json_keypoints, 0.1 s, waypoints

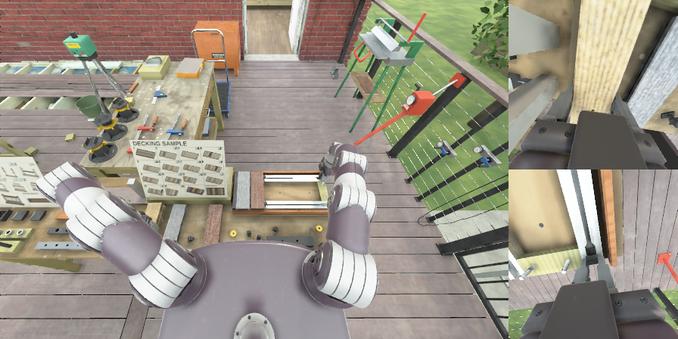R 566 -381 53, 0 -1 -100, 100 1 0, 19. L 278 501 40, 0 0 -100, 3 -100 0, 68. Base. Head 0 55. Camera 15 1 908, 57 0 -82, 0 -100 0
{"right": {"points": [565.9, -379.9, 172.7, 546.9, -380.8, 52.7, 585.7, -380.5, 52.8]}, "left": {"points": [278.7, 500.2, 160.3, 279.7, 456.7, 40.2, 277.2, 544.5, 40.5]}, "base": [0.0, 0.0, 0.000], "head": [0.000, 0.958]}

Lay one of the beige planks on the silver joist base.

{"right": {"points": [565.3, -379.7, 170.5, 555.6, -380.6, 50.5, 575.6, -380.4, 50.5]}, "left": {"points": [278.8, 499.2, 184.0, 280.4, 460.8, 63.9, 278.4, 538.3, 64.2]}, "base": [0.0, 0.0, 0.001], "head": [-0.001, 0.958]}
